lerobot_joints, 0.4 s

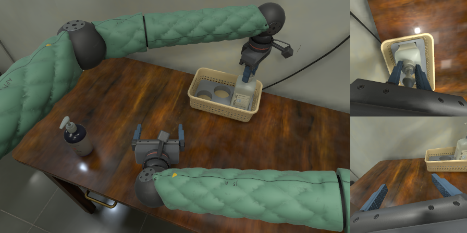R joints 96 16 -118 127 -1 -70 -70, 631 193 152, 76 57 -31, 60 -80 1, 110. L joints 87 21 -87 65 86 -91 -52, 984 82 163, 0 0 -100, -99 11 0, 31. Torso joints 598. Base. Camera 346 -75 722, 49 36 -79, 60 -80 0
{"right_j1.pos": 96.3, "right_j2.pos": 15.5, "right_j3.pos": -118.2, "right_j4.pos": 126.8, "right_j5.pos": -0.8, "right_j6.pos": -70.2, "right_j7.pos": -70.0, "right_grip.pos": 100, "left_j1.pos": 87.4, "left_j2.pos": 21.0, "left_j3.pos": -86.9, "left_j4.pos": 65.3, "left_j5.pos": 86.4, "left_j6.pos": -90.6, "left_j7.pos": -52.2, "left_grip.pos": 28, "t1.pos": 598.2, "forward.pos": 0.0, "left.pos": 0.0, "turn_left.pos": 0.0}

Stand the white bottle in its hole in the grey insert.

{"right_j1.pos": 96.3, "right_j2.pos": 15.5, "right_j3.pos": -118.2, "right_j4.pos": 126.8, "right_j5.pos": -0.8, "right_j6.pos": -70.2, "right_j7.pos": -70.0, "right_grip.pos": 100, "left_j1.pos": 87.4, "left_j2.pos": 21.0, "left_j3.pos": -86.9, "left_j4.pos": 65.2, "left_j5.pos": 86.4, "left_j6.pos": -90.6, "left_j7.pos": -52.3, "left_grip.pos": 41, "t1.pos": 598.2, "forward.pos": 0.0, "left.pos": 0.0, "turn_left.pos": 0.0}
